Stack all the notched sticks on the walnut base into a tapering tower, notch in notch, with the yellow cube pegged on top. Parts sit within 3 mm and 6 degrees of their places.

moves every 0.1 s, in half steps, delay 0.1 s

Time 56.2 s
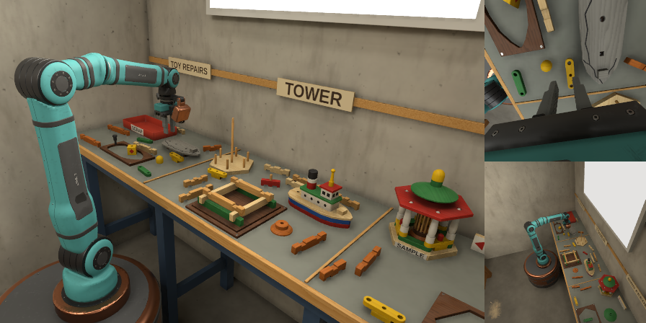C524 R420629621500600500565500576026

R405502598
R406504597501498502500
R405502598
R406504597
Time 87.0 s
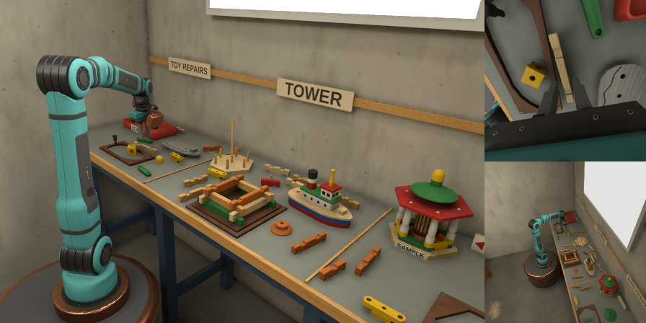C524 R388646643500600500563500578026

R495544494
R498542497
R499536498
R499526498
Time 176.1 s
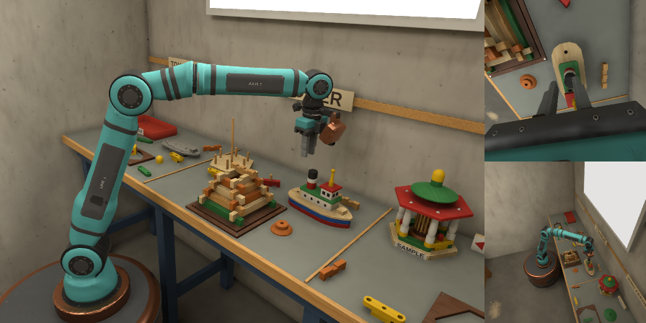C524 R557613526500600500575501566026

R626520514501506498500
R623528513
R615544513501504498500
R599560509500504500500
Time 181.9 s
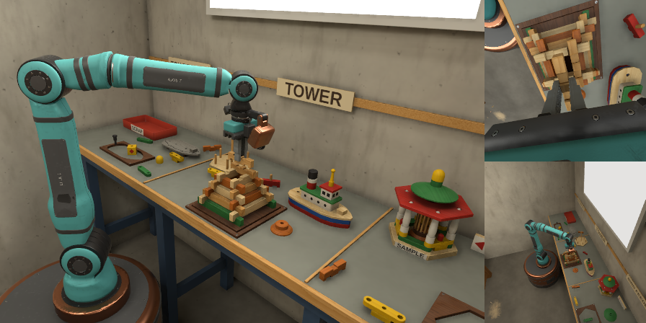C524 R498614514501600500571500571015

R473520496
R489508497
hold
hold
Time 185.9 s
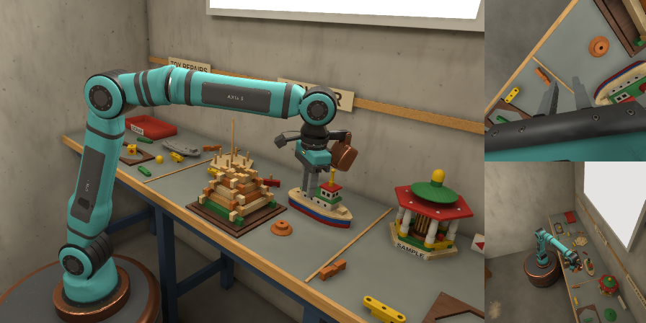C524 R544613455500600500472500596026

R566550424500460500500
R558568434500464500500
R542586450500474500500
R528598468499482497500
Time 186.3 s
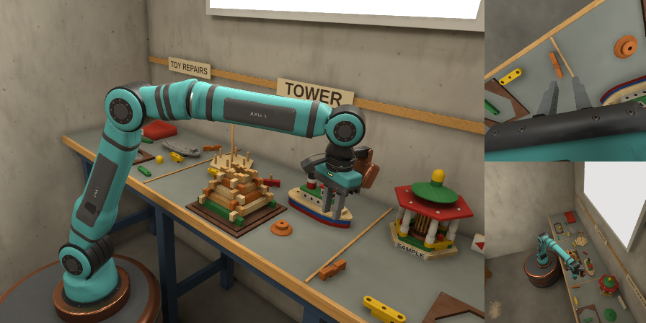C524 R557622441499600501449499586026

R513598484
R503590495498496499500
R497566500
R496546502
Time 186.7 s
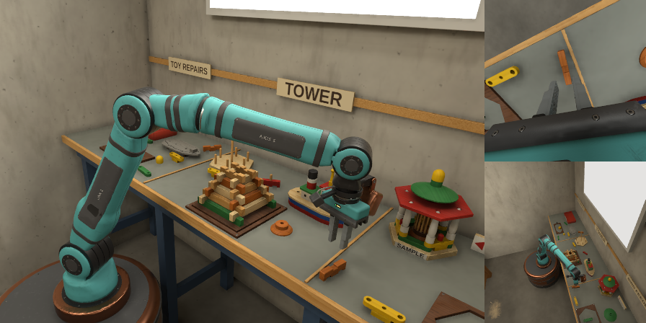C524 R561639437500600500442500581026

R497520500
hold
hold
hold
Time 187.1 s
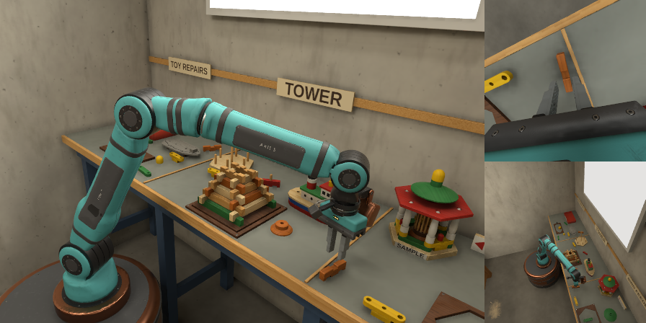C524 R561646437500600500442500581026

R499510502
R499524502501500498500
R497540500
R497544500
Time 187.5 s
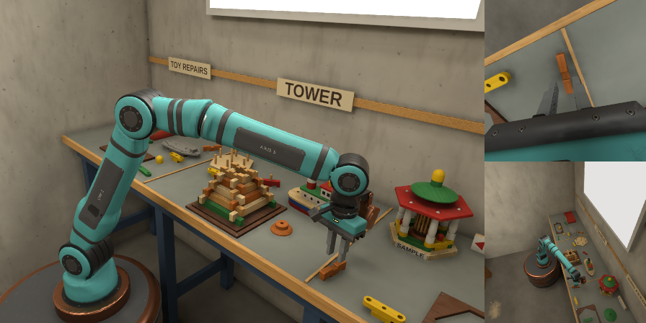C524 R561649437500600500442500581026

R496540502
R498534503
R499524502
R497518500
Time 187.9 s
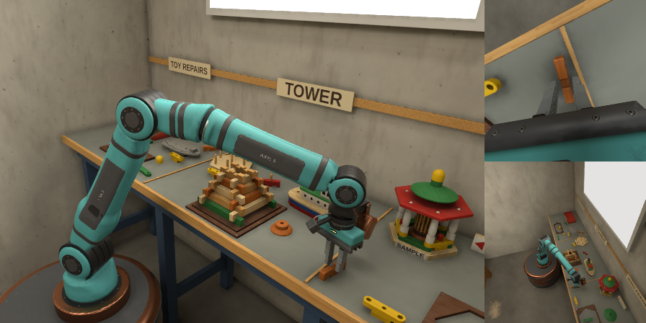C524 R561656437500600500442500581026

hold
R497502500
hold
R499496502500500500474
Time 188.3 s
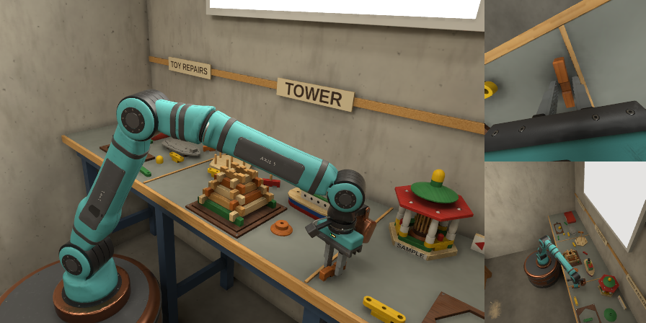C524 R561658437500600501442500581026

hold
hold
R497496500
R497492500
R497482500
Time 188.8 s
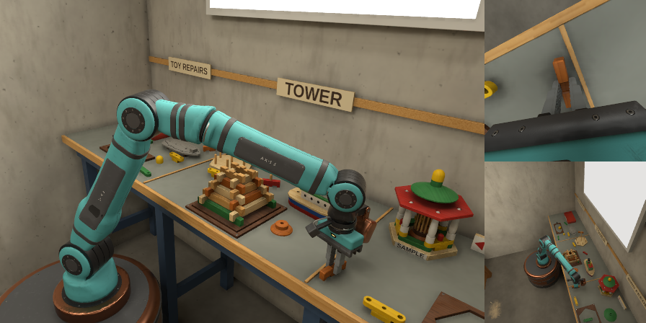C524 R561658437500600501442500581015

R494462505
R488442513
R475424528
R461414548
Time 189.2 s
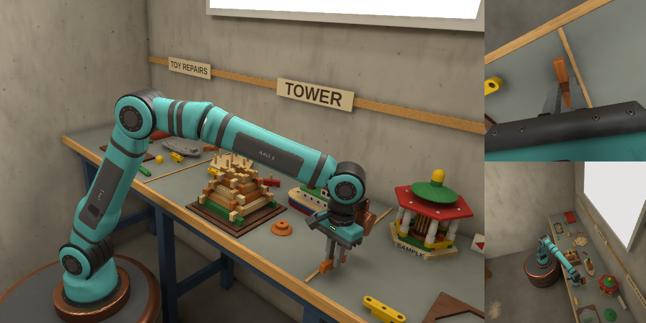C524 R560653438500600501442500581015

R445414566
R434420581
R429432589
R424438591500498500500
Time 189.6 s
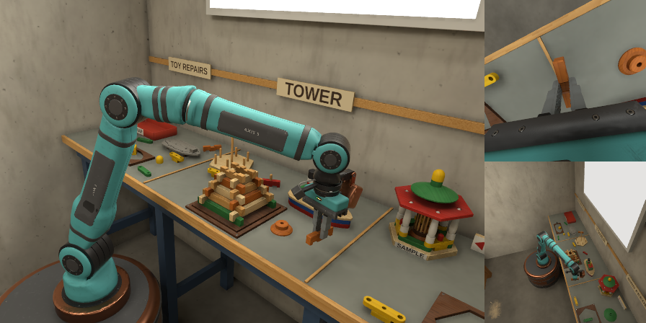C524 R550637450500600500442500581015

R423446593
R422448594500496500500
R422452596500496500500
R421454596500494500500
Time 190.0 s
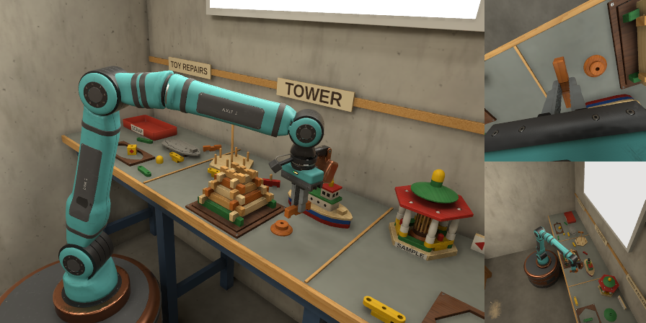C524 R537628466500600500440500580015

R421456598502492501500
R420458598502492501500
R420458598502492501500
R421460598500492500500
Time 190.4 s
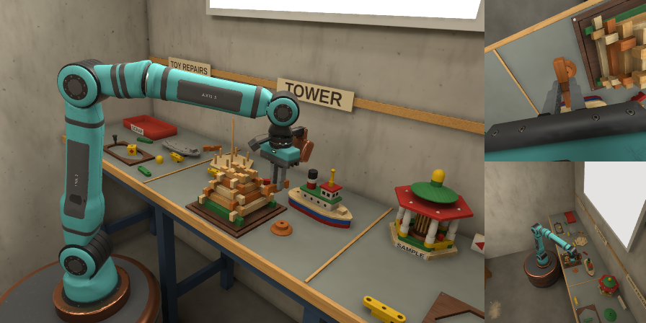C524 R523621484500600500437500577015

R420464600500490500500
R420470600501488498500
R423478594503488500500
R430486585503490500500
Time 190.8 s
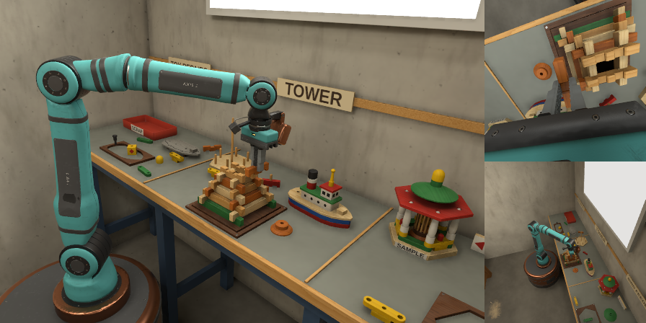C524 R510615501501600500432501573015

R444496568501492501500
R461502548
R476504527
hold
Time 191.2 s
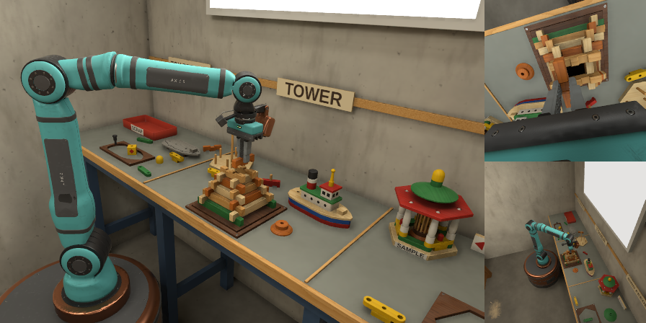C524 R501615512500600500429500570015

hold
hold
R500512500
R500526500500498500500
R500536500
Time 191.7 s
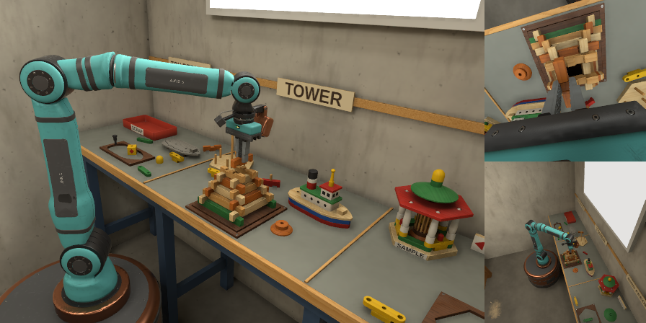C524 R500615514500600500429500570015

R499532499
R497524500
R497518500
R497512500
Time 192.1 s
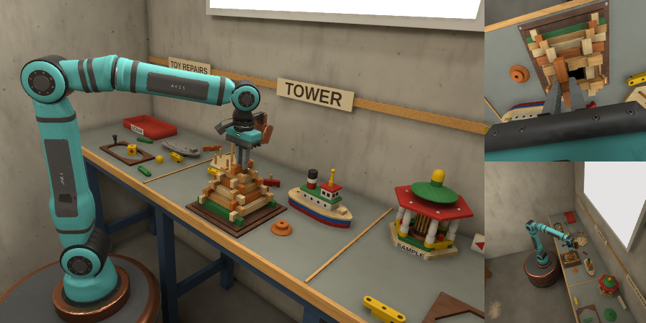C524 R500622514500600500428500569015

R497506500500500500510
R499504501500500500507
hold
hold
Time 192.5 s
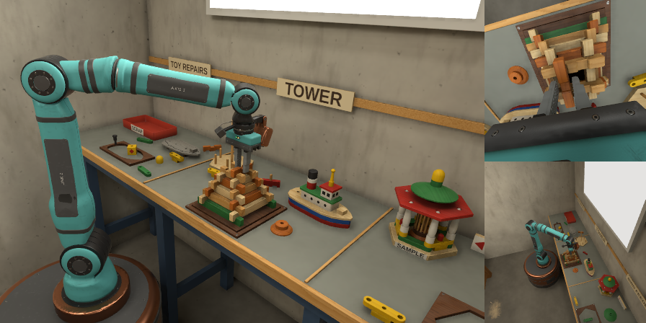C524 R500624514500600500428500569022

R497496500
R497486500
R497472503
R494450514
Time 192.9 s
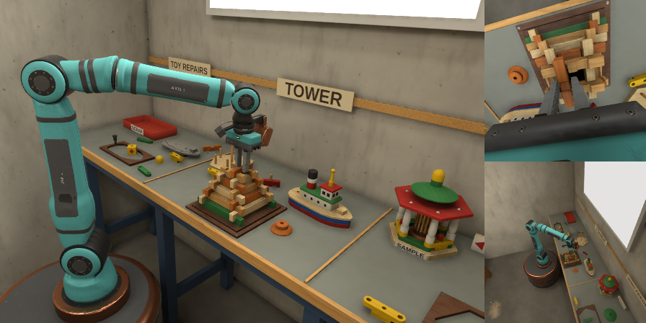C524 R500623514500600500428500569022

R488434531500500500504
R480428560
R473432587
R465448608
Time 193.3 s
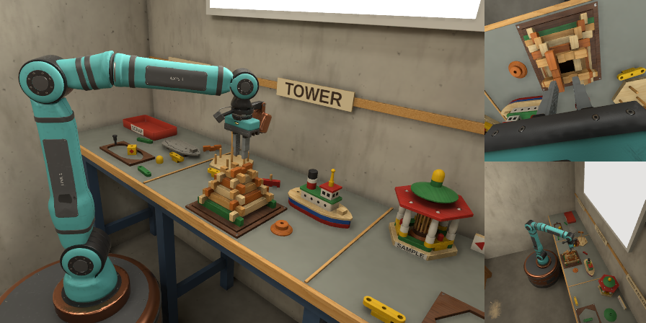C524 R498612520500600500428500569026

R462462619
R461476624
R462484628501502499500
R459490628501504499500
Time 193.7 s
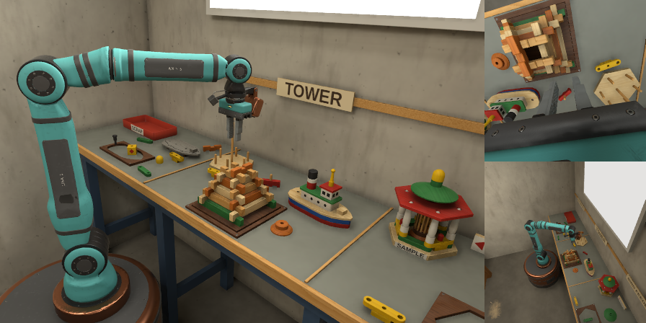C524 R493606539500600500428500569026

R460494628501506496500
R461496628501508496500
R462496629503512494500
R463498629504514493500
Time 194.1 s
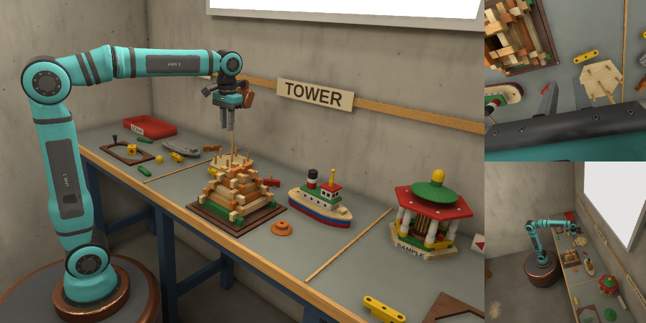C524 R486605561502600500430502571026

R463500630505516491500
R462502630505516491500
R463504629507518492500
R464506628506518492500
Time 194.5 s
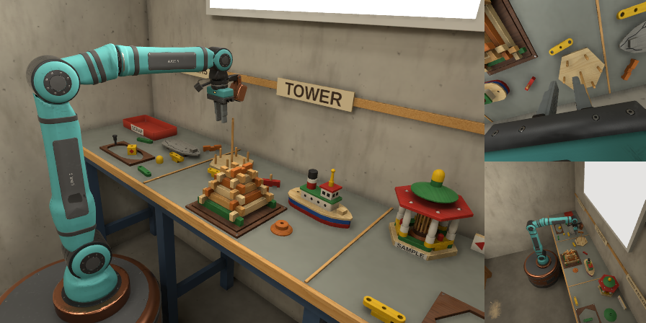C524 R479605587507600501438504578026

R464508629507520490500
R464510629507520490500
R464514628508522488500
R465518627509522489500
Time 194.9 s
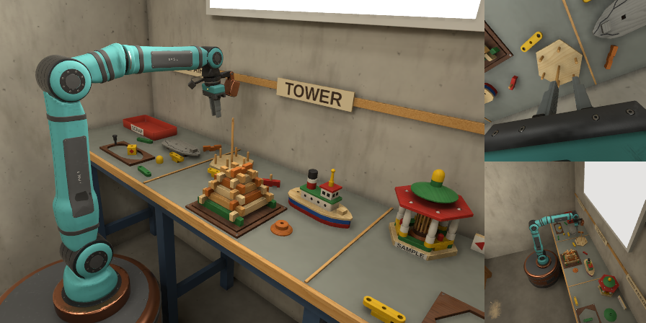C524 R472606610513599503448504585026

R466524626509522489500
R466532623510522490500
R467544617510522489500
R470562605509522491500
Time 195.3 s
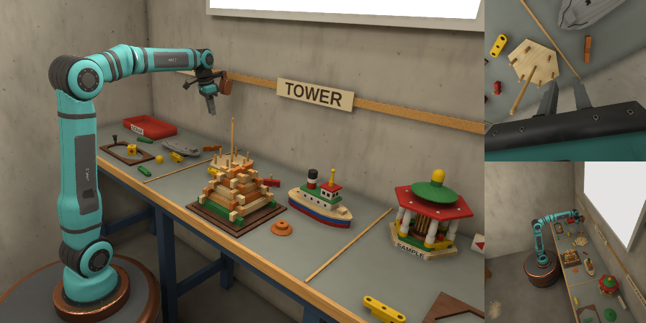C524 R467610630519598505459503591026

R474580591508518490500
R481598563507514494500
R487608540506508496500
R493606517
